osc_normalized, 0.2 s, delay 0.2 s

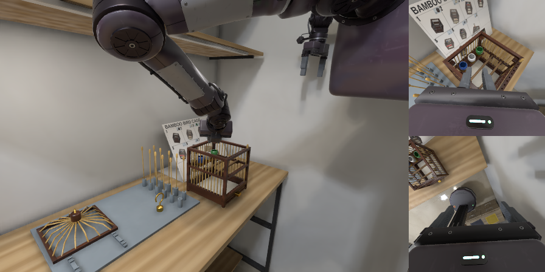R 439 -313 528, 0 0 -100, 0 -100 0, 110. L 519 120 259, 65 -39 -66, -52 -85 0, 24. Base. Camera -112 544 487, 83 -50 -27, -51 -86 4

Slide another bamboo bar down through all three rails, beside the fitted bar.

[-0.001, 0.002, 0.001, 0.000, 0.000, 0.000, -1.00, 0.045, 0.246, 0.009, -0.002, 0.001, 0.067, 0.56, 0.000, 0.000, 0.000]
